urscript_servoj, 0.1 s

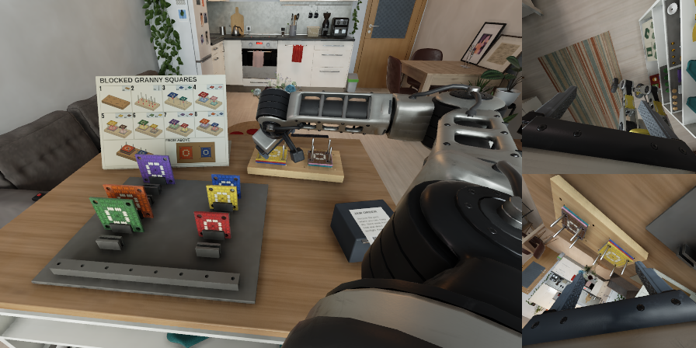R joints 99 92 -102 111 -138 82 35, 410 -576 148, 34 -64 -69, 31 77 -56, 90. L joints 115 83 -85 127 -68 112 -132, 290 330 241, 0 0 -100, 0 -100 0, 110. Torso joints 405. Base. Head -53 34. Camera 93 -71 447, 49 -66 -56, -80 -60 0
servoj([1.7274, 1.6026, -1.7788, 1.9415, -2.4025, 1.4282, 0.6176]) # right
rq_move(46) # right
servoj([2.0131, 1.4459, -1.4776, 2.2134, -1.1893, 1.9539, -2.2960]) # left
rq_move(0) # left
set_torso([0.405])
set_base([0.000, 0.000, 0.0000])
set_head([-0.9319, 0.5957])

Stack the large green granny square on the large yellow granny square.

servoj([1.8023, 1.4447, -1.8816, 1.9736, -2.3798, 1.5224, 0.3948]) # right
servoj([1.9936, 1.4488, -1.4633, 2.2157, -1.1940, 1.9511, -2.2976]) # left
set_torso([0.407])
set_base([0.000, 0.000, -0.0003])
set_head([-0.9297, 0.5955])
